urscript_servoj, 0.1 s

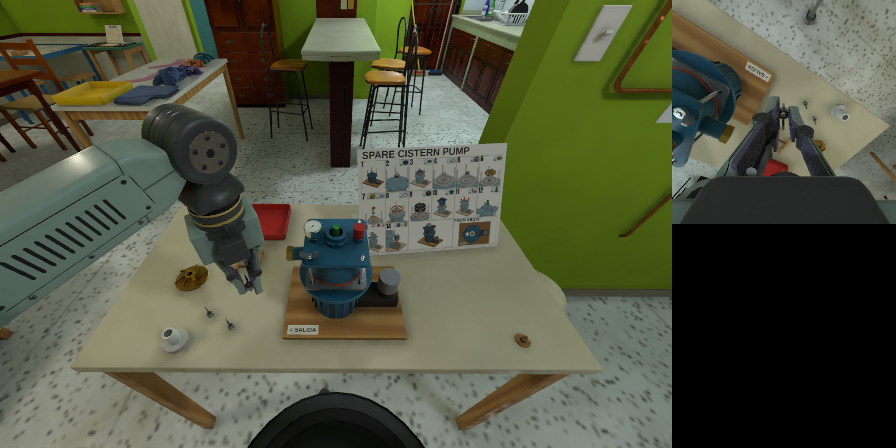R joints -100 105 61 131 59 100 -69, 494 151 223, -1 -1 -100, -51 86 0, 11. Torso joints 618. Base. Head 0 43. Camera 239 1 593, 73 0 -68, 0 -100 0
servoj([-1.7403, 1.8401, 1.0725, 2.2832, 1.0278, 1.7481, -1.1976])
rq_move(232)
set_torso([0.618])
set_base([0.000, 0.000, 0.0000])
set_head([0.0008, 0.7509])

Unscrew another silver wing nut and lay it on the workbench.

servoj([-1.8207, 1.7936, 1.2319, 2.3533, 1.1727, 1.6517, -1.2005])
rq_move(242)
